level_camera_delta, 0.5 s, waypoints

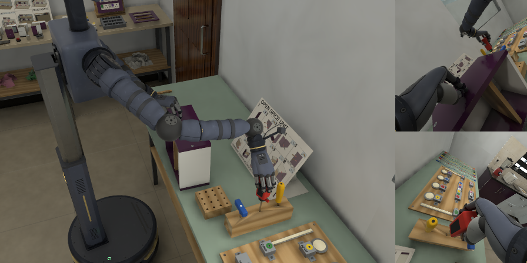R 273 997 931, 16 99 -1, 17 -4 -99, 32, tips -7 23 121, 22 65 126, 7 75 128, -12 75 122, -27 61 109. L -88 966 1287, 48 86 -15, -82 50 28, 0, tips 13 -48 121, 24 -48 125, 6 -54 127, -10 -41 63, -21 -40 57. Base. Camera 2086, 0 63 78, 100 -1 0

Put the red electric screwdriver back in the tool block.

R502508501500500500485t511528494i498487496m498486496r501498500l500500500 L502515502501499503500t503501501i498504498m500508496r500500500l500500500 B500500500
